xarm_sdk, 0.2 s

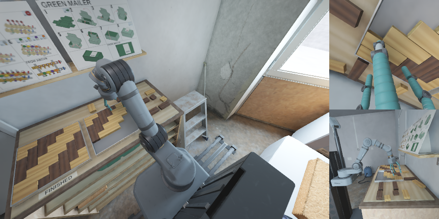R 662 51 79, 28 -7 -96, -93 25 -29, 93. Base. Camera 2 120 659, 52 -41 -75, -62 -79 0
arm.set_servo_cartesian([662.0, 51.1, 78.9, -163.3, 0.1, -104.8])
arm.set_gripper_position(620)
base.move(0.0, 0.0, 0.0)

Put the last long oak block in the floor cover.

arm.set_servo_cartesian([707.1, 14.9, 81.6, -157.5, -0.1, -109.4])
base.move(0.0, -0.2, 0.0)
